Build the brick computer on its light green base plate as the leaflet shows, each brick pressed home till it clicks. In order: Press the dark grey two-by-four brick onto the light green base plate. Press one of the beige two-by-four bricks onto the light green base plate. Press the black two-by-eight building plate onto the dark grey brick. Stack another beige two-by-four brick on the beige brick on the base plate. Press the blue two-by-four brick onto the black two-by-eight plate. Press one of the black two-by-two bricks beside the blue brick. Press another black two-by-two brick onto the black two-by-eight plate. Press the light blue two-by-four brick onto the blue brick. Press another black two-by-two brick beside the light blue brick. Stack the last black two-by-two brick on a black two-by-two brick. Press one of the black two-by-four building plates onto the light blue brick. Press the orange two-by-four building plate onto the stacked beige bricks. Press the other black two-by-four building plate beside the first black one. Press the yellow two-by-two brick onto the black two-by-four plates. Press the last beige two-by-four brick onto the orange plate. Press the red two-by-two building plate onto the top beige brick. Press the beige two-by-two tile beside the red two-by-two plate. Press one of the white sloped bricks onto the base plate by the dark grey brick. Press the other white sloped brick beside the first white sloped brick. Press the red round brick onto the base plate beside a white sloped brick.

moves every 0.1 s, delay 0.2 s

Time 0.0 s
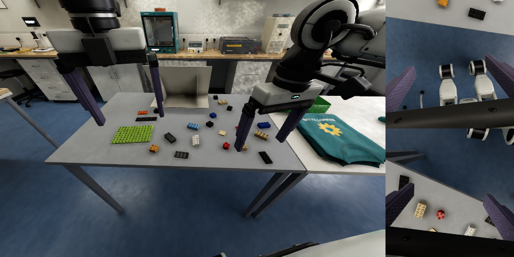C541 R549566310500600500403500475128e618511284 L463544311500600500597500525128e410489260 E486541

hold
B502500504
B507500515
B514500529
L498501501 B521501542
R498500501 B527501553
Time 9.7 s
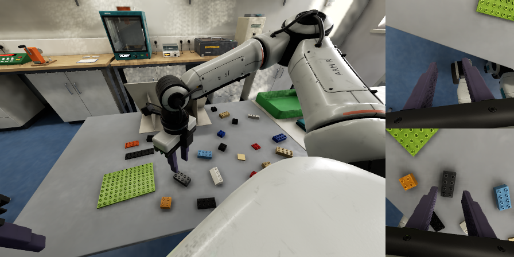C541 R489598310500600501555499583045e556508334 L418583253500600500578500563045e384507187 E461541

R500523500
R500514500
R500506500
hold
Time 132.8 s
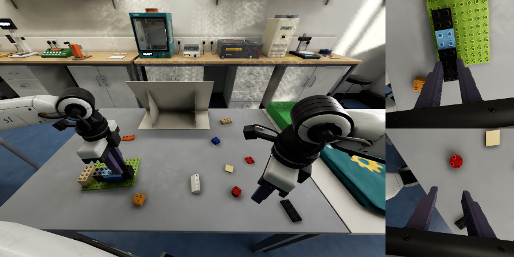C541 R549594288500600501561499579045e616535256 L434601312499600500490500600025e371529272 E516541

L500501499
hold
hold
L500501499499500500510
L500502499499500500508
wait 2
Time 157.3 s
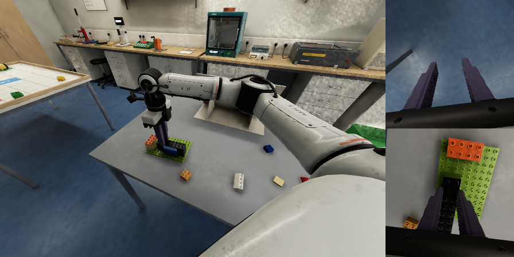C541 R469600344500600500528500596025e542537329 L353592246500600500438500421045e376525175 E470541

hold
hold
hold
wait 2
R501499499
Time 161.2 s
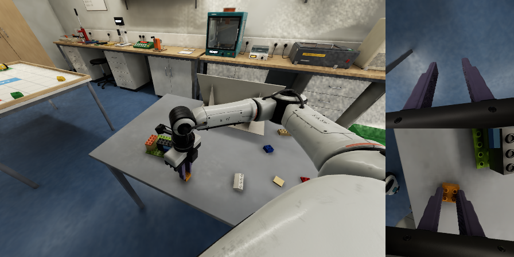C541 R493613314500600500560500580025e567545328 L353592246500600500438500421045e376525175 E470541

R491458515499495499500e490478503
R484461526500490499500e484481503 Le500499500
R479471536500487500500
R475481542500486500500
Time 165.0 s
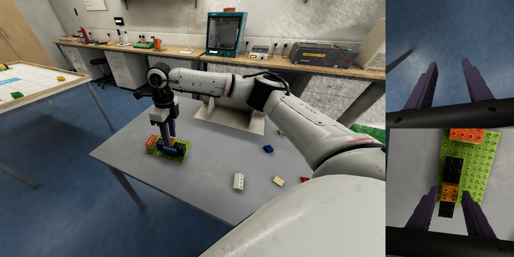C541 R477594342500600500530500596045e551535330 L353592246500600500438500421045e376525175 E470541

R546491503499523500500
R556498504499528500500
R559503504499530500500
R560505504500531500500
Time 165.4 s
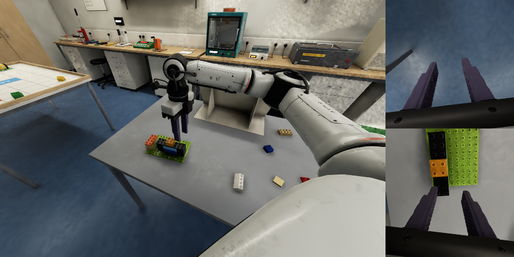C541 R495591344500600500558500582045e568534329 L353592246500600500438500421045e375525175 E470541

R561506503499531499500
R560506503499531499500
R560506504499531499500
R560506504500530499500
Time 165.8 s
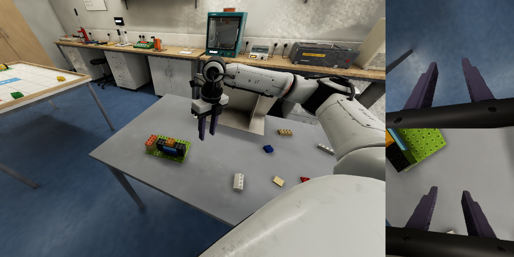C541 R518593345499600500586501551045e587536323 L353592246500600500438500421045e376525175 E470541

R560506504500530499500
R560506504499531500500
R560506504499531500500
R560506504500530499500
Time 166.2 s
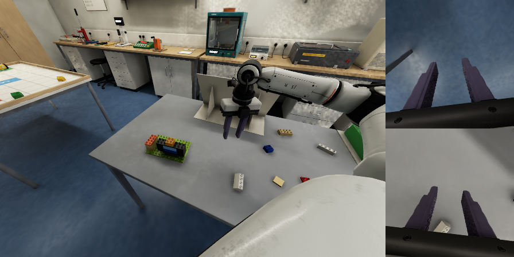C541 R549596347499600500600501499045e611535306 L353592246500600500438500421045e376525175 E470541

R560505504500530499500
R560505504500531499500
R560505505500531500500e517497471
R560506505500530500500e514498474
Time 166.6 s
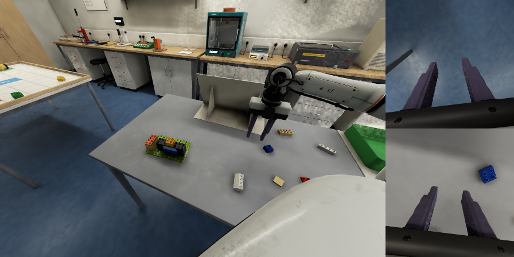C541 R575598349499600500588500453045e623533290 L353592246500600500438500421045e376525175 E470541

R559506506500530499500e510499479
R558506512500532499500e504499491
R556506520500533499500e499500502
R550506530500533499500e493502516
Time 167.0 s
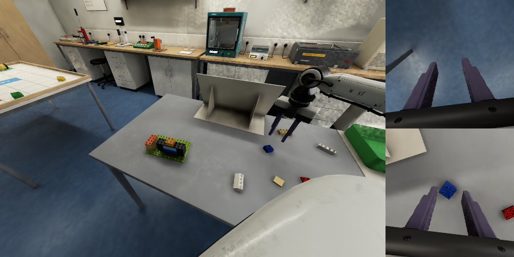C541 R599600352499600500561500421045e627532282 L353592246500600500438500421045e376525175 E470541

R543506539500532499500
R535509541500528499500
R529512540501524499500
R521518532501519498500
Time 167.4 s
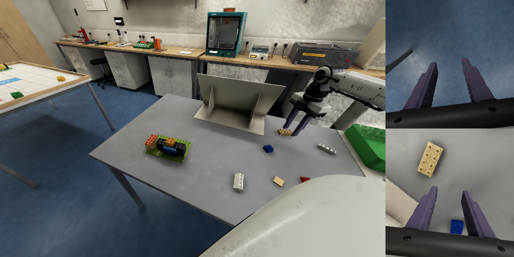C541 R622603368499600499511499401045e621534293 L353592246500600500438500421045e376525175 E470541

R513525522501512498500
R506523512501506499500
R501515505
R499507502
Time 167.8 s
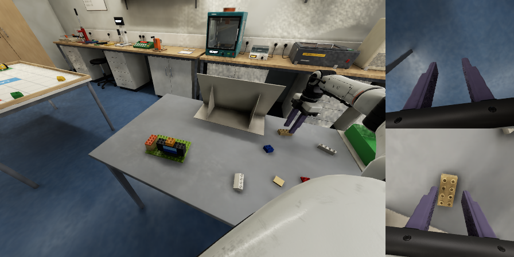C541 R629612377499600499490499401045e613537304 L353592246500600500438500421045e376525175 E470541

R500503501
hold
hold
R497500500
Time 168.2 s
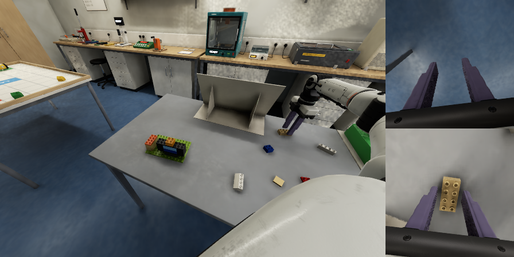C541 R629615378499600500489500401045e612538305 L353592246500600500438500421045e376525175 E470541

R496500500
R497500500
hold
hold
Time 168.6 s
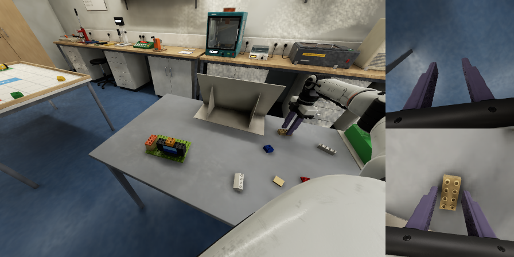C541 R628615378500600500490500401045e612538305 L353592246500600500438500421045e376525175 E470541

hold
R500500500500500500460
R500500500500500500460
R500500500500500500460
R500500500500500500460
R500500500500500500475
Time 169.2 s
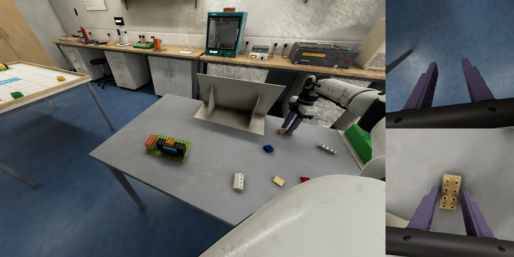C541 R628615378500600500489500401031e612538305 L353592246500600500438500421045e376525175 E470541

hold
R498497497500499500500
R495491493500498500500
R488487484500496500500
R480488471500493500500
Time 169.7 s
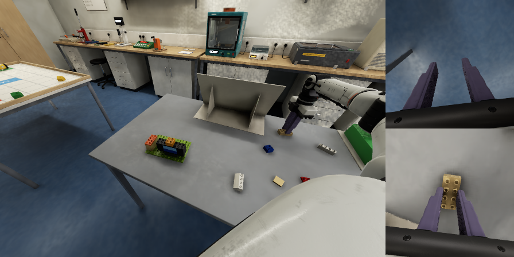C541 R627614377500600500490500401025e613538304 L353592246500600500438500421045e376525175 E470541

R473488463500490500500
R465488459499488501500
R456488460499487501500
R448488469499486501500
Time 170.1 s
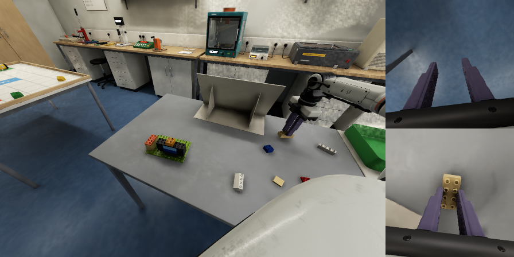C541 R617608364501600501503501400025e625532287 L353592246500600500438500421045e376525175 E470541

R442489480498486501500
R439490491498486501500
R437490498499486501500
R437489500499487501500
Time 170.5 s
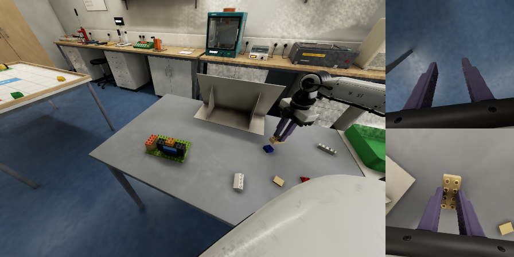C541 R597603353501600501521501402025e626530283 L353592246500600500438500421045e376525175 E470541

R437489501499487501500
R438490501500487501500
R438490501500487501500e472506536
R438489501500487500500e467502537
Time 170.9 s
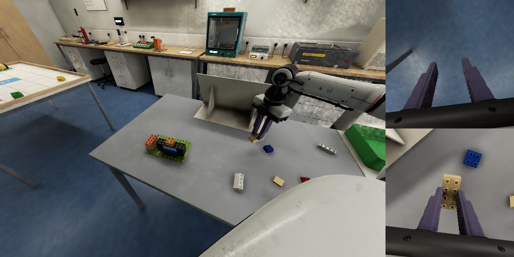C541 R570598352500600500541500409025e619534296 L353592246500600500438500421045e376525175 E470541

R438489501500487500500e462502536
R438490502500488501500e458501534
R438490501500488501500
R439490501500487500500
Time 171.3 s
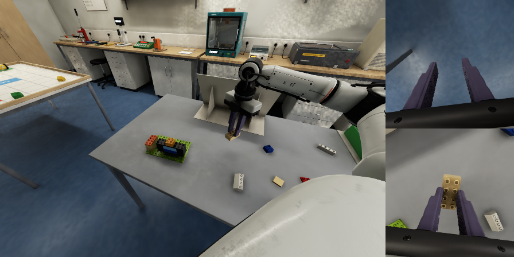C541 R542594352501600500558500419025e604536312 L353592246500600500438500421045e376525175 E470541

R438489501501487500500
R438489501501487501500
R439490501501487501500
R439490501500487501500
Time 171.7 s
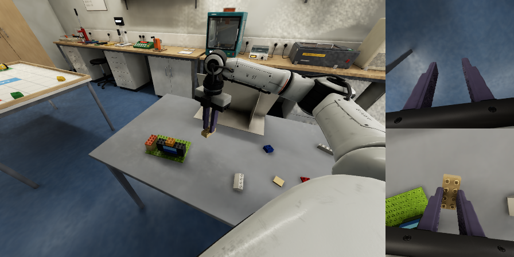C541 R514589353501600500573499432025e582536325 L353592246500600500438500421045e376525175 E470541

R438489502500487501500
R438490502501487501500
R438490501501488501500
R440493502501488501500
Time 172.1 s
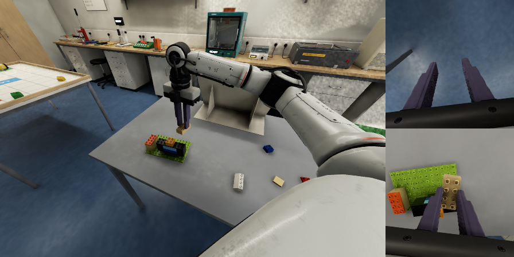C541 R483584353500600499587499450025e549532329 L353592246500600500438500421045e376525175 E470541

R444500502501488501500
R454514502501490501500
R467526502502493501500
R482533503
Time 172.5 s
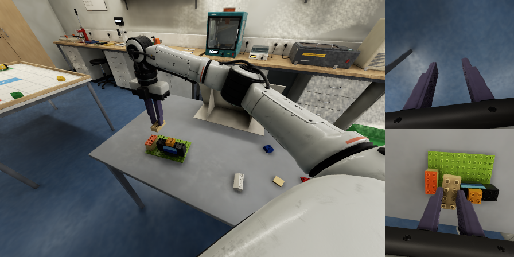C541 R460582353501600498594499465025e527529324 L353592246500600500438500421045e376525175 E470541

R493532502501499501500
R499524502
R501515501
hold
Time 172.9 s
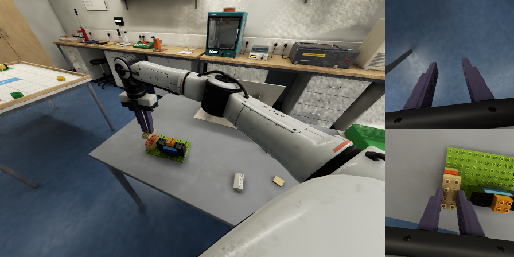C541 R451594353500600500596500471025e517534320 L353592246500600500438500421045e376525175 E470541

R500502500
hold
R500500500
R500501500
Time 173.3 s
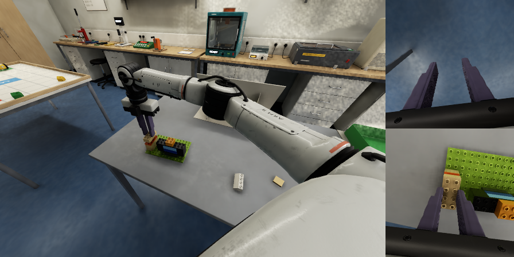C541 R451598354500600500596500471025e518536320 L353592246500600500438500421045e376525175 E470541

R500504501
R500507501
R500507500
R500506500
R500509500
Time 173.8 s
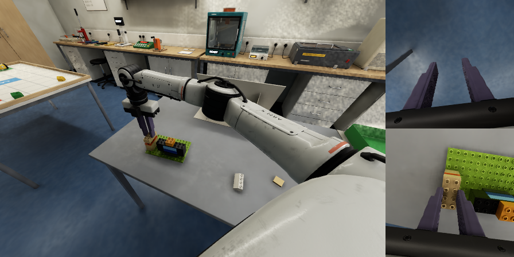C541 R451601354500600500596500471025e518537320 L353592246500600500438500421045e376525175 E470541

R500514500
R500519500
R500520500
R500519500
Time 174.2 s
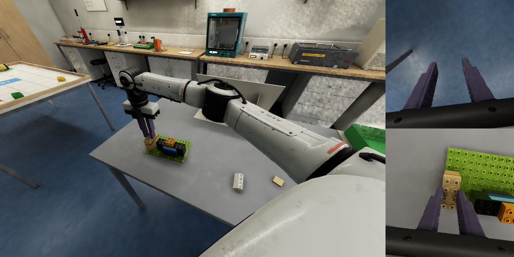C541 R450602354499600501596501471025e517538320 L353592246500600500438500421045e375525175 E470541

hold
hold
R500510500
R500502500
R500500500
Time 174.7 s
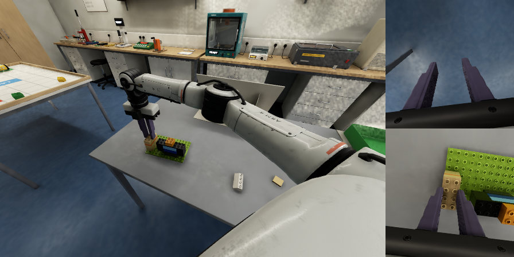C541 R450602355499600501596501471025e517538321 L353592247500600500438500421045e375525175 E470541

hold
hold
hold
R500500500500501500520
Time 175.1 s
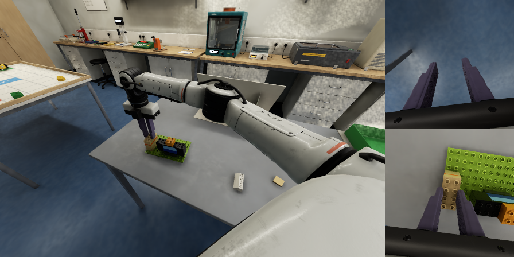C541 R450602354500600500596500471025e518537320 L353592246500600500438500421045e376525175 E470541

hold
hold
hold
hold
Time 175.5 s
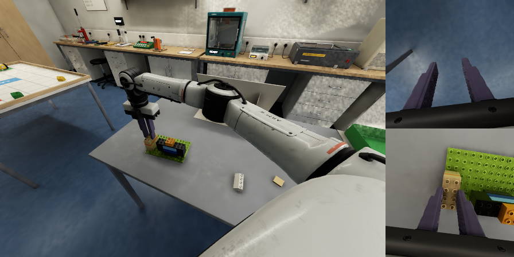C541 R450602354500600500596500470025e518538320 L353592246500600500438500421045e376525175 E470541

hold
R500498500
R500491500
R502481500
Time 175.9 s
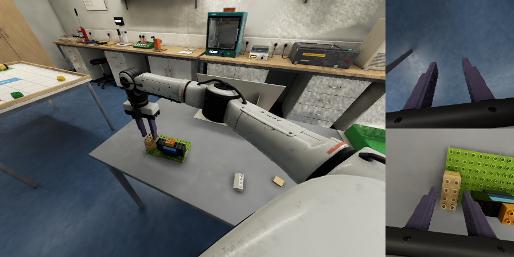C541 R451602354500600500595500470045e518537320 L353592246500600500438500421045e376525175 E470541

R509468497
R519459494500499500500
R533469491
R545485488499499499500
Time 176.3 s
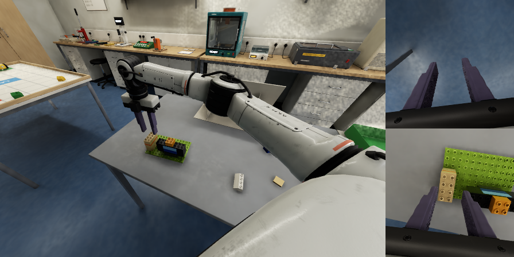C541 R453591353500600501596501470045e520534321 L353592246500600500438500421045e376525175 E470541

R553498485
R557506484499499500500
R559510483499498500500
R559511482
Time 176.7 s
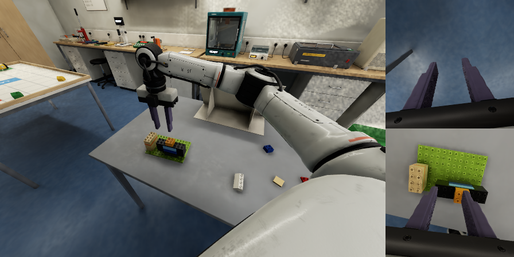C541 R477586347499600501596501472045e549533330 L353592246500600500438500421045e376525175 E470541

R559510483498499499500
R559510483498498499500
R559510483
R560510483499499499500
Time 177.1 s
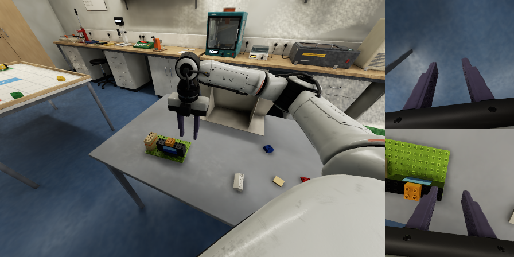C541 R503590339499600501597501475045e576537327 L353592246500600500438500421045e376525175 E470541

R559510482499499499500
R559510482499498499500
R559510483
R559510484499499499500
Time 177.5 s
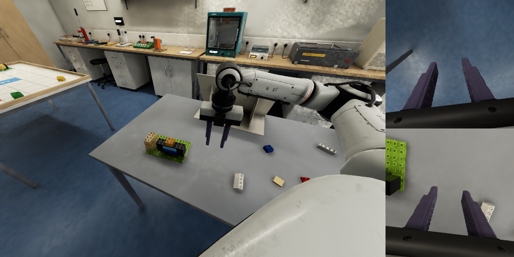C541 R529594332499600501597501477045e602537314 L353592246500600500438500421045e376525175 E470541

R559509484499499499500
R559509483499498499500
R558509483e535486439
R558509483e527488437
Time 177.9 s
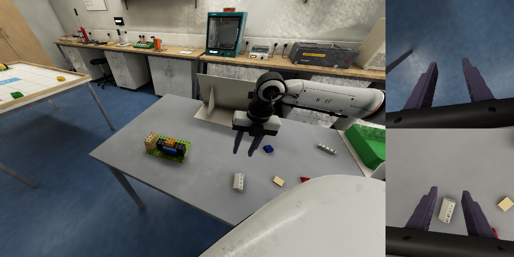C541 R552598326500600501598500478045e618534297 L353592246500600500438500421045e376525175 E470541

R558509483500499500500e519490436
R558509484500498500500
R558509484
R559509483499499499500
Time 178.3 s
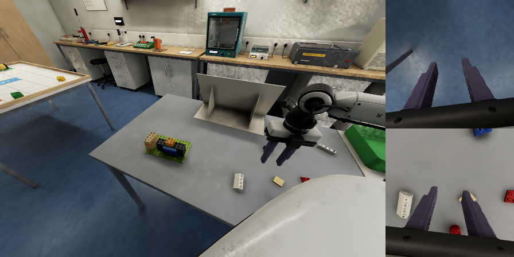C541 R578602318499600500598501480045e631529269 L353592246500600500438500421045e376525175 E470541

R556511484e498494457
R551514486500499499500e497499464
R540520489
R527526493500499499500
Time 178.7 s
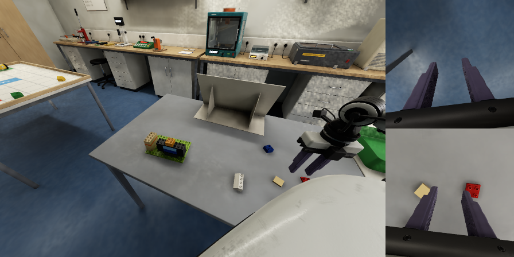C541 R606608310499600500598501482045e632525242 L353592246500600500438500421045e376525175 E470541

R514523497
R505515499
R500508500
hold
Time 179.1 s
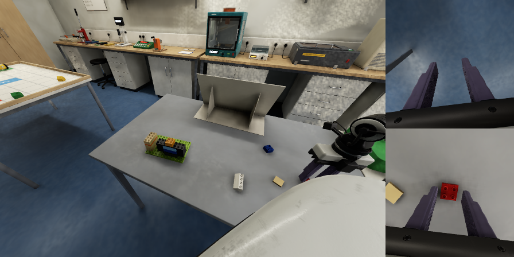C541 R613617308500600500599500483045e631525240 L353592246500600500438500421045e376525175 E470541

hold
R499500500500500500460
R499501501500499500460
R499501501500499500460
hold
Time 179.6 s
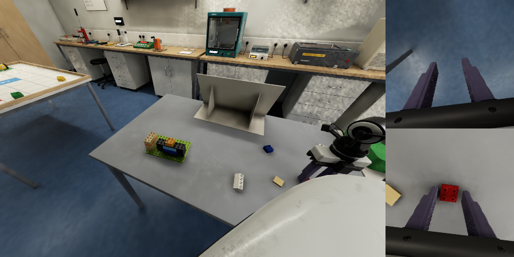C541 R613618308500600500598500483045e632525240 L353592246500600500438500421045e376525175 E470541

R500500500500500500465
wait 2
R499499500
R495494501
R488489504500501500500
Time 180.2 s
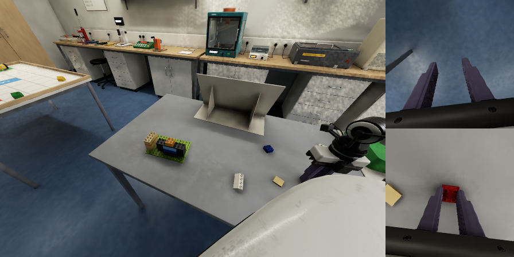C541 R613618309500600500599500484025e632525241 L353592246500600500438500421045e376525175 E470541

R472486509e502503513
R458485513500501500500e503506524
R449487515500501500500e503507535
R445488516e501507545
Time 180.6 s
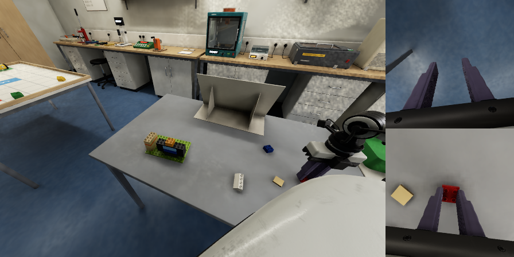C541 R604613312500600500598500482025e632525247 L353592246500600500438500421045e376525175 E470541

R444489518500501500500e497509553
R444489518500502501500
R444489517
R445489516500501501500
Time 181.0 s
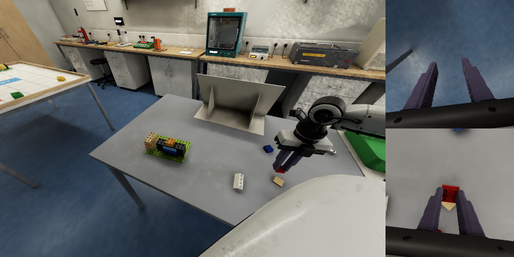C541 R583608318501600500598499481025e632528263 L353592246500600500438500421045e375525175 E470541

R445490517500501500500
R444490517500502500500
R444489517
R444488517e458506550
